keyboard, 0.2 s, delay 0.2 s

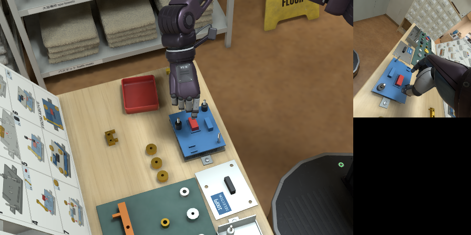R 3 977 735, 0 100 0, 16 0 -99, 28, tips 13 11 105, 13 67 105, 5 37 63, -9 33 55, -18 32 50. Base. Camera 1923, -2 81 58, 100 3 0

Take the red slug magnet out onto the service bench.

> f22
